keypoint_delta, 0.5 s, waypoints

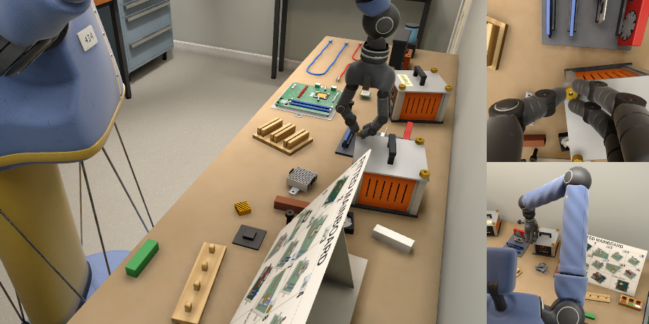R 296 524 906, 0 100 0, 91 0 -41, 4, tips 0 -14 175, 15 14 177, -15 11 177. Base. Camera 662, 0 57 82, 100 -1 0

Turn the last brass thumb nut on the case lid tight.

R501501501506499503492499498t500516493i500486494m500488495 B500500500
